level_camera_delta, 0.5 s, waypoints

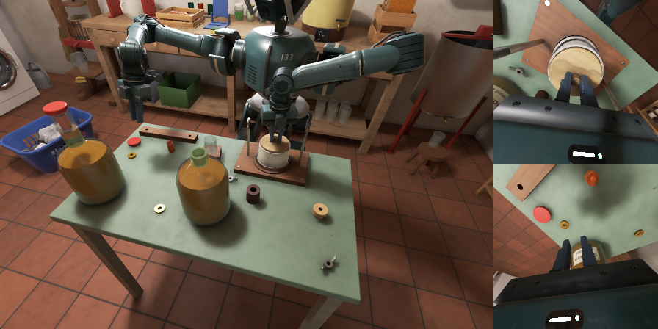R -374 474 723, -14 97 -20, 83 0 -55, 20. L 110 513 671, 0 100 2, 100 0 9, 17. Base. Camera 1400, 1 69 72, 100 -2 0

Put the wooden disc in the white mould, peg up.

L500517500500500500483 B500500500
